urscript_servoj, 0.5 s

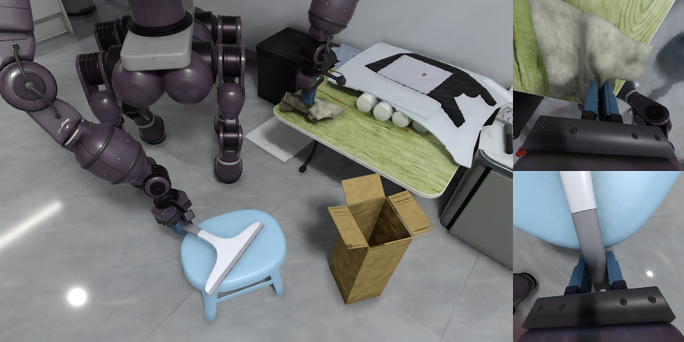R joints 83 15 -106 50 -156 27 -125, 521 33 215, 18 25 -95, 79 -61 -1, 26. L joints -8 60 -29 101 6 -25 106, 142 459 367, -1 -1 -100, 75 -66 0, 7. Torso joints 13. Camera 1117 208 1053, -69 5 -72, 9 100 -1
servoj([1.4482, 0.2658, -1.8414, 0.8657, -2.7252, 0.4661, -2.1774]) # right
rq_move(185) # right
servoj([-0.1351, 1.0549, -0.5046, 1.7673, 0.1035, -0.4422, 1.8586]) # left
rq_move(235) # left
set_torso([0.013])

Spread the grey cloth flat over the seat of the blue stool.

servoj([1.4478, 0.2659, -1.8409, 0.8655, -2.7262, 0.4653, -2.1770]) # right
rq_move(255) # right
servoj([-0.0412, 0.9922, -0.5571, 1.6323, 0.1244, -0.4011, 1.8173]) # left
rq_move(240) # left
